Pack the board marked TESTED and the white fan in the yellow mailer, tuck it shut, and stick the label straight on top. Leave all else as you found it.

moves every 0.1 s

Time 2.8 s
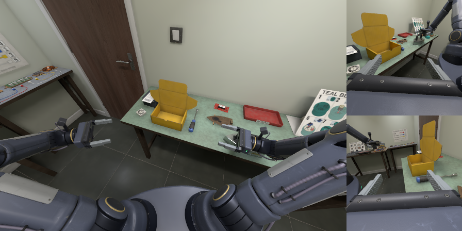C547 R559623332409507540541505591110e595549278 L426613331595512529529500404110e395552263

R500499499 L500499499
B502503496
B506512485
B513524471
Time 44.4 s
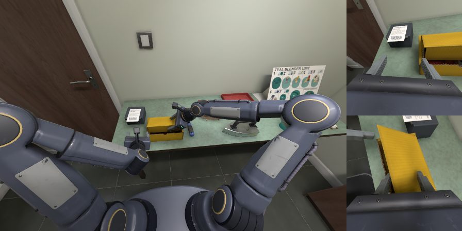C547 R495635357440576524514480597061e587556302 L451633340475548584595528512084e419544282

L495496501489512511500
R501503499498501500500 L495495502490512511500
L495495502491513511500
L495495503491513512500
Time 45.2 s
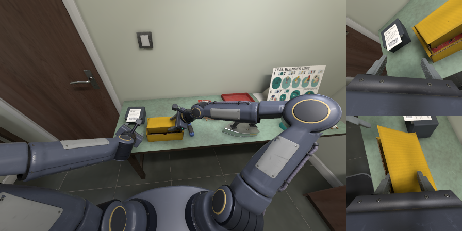C547 R495635357440576525514479597061e587556302 L447629344487563577575557467084e416538258

L493494509493514512500
L492495510495514512500
L491496511496514512500
L490497512497515513500
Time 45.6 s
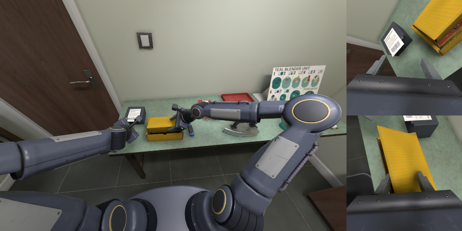C547 R495635357440576525514479597061e587556302 L443627349491566574556565449084e417537255

L490497514498515513500
L491498515498515513500
L491498516499515513500
L490499516500515513500
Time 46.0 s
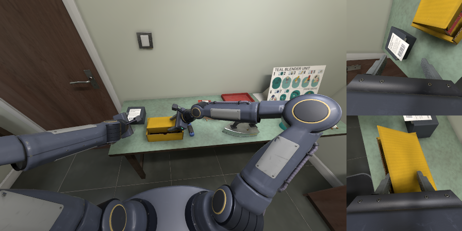C547 R495635357440576525514480597061e587556302 L439626356495567574530572438084e416538257

L489499517501514513500
L489500518502514513500
L490500517502513512500
L494500510501508508500
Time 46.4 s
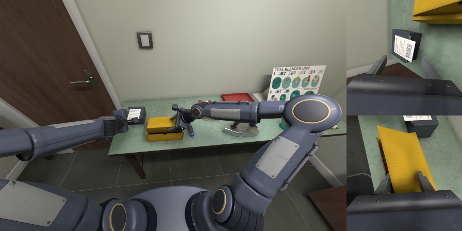C547 R495635357440576525514480597061e587556302 L434627363498564576504576436084e414539261

hold
hold
R501502498493501499526 L501499499500500500500
R502501497488501499500
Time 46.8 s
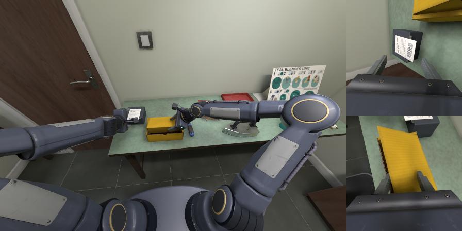C547 R495635356441578521514484598061e587556302 L435627363498564576502576436084e414539262

R502500493485501499500
R502501490485501499500 L500500500
R501502491490501499500 L499504506
R501505493 L498509512
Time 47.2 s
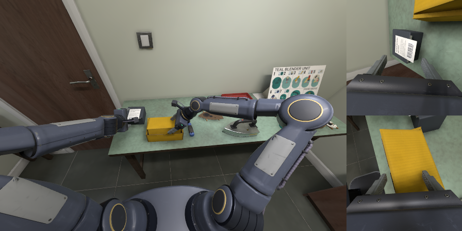C547 R495635354442581510514498599087e587558304 L434628365498564576502576436084e414540263

R501510494 L498512515
R501512495 L499512515
R501513496 L499512514501499500500
R501513497 L499512514
